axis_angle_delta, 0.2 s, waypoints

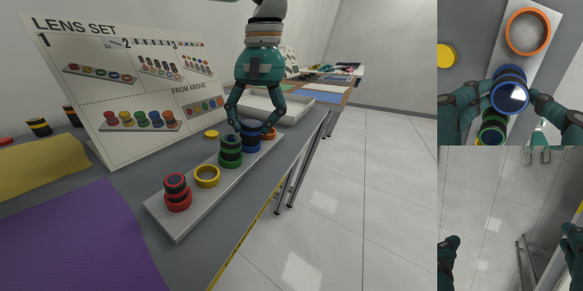R 412 -295 255, 1 0 -100, 0 100 0, 126, tips 0 -75 146, 12 74 147, -12 74 147. L 500 65 71, 0 0 -100, -7 -100 0, 40, tips 0 29 145, 12 -28 147, -12 -27 147. Base. Head 20 32. Camera 189 31 208, 80 29 -53, 34 -94 0

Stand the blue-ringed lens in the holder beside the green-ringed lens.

right position: 0.0 0.0 0.0
left position: 0.0 0.0 -0.5; gripper: 2.5; thumb: 0.0 -1.6 -0.5; index: 0.0 1.2 -0.3; middle: 0.0 1.4 -0.3
head: -0.1 0.0
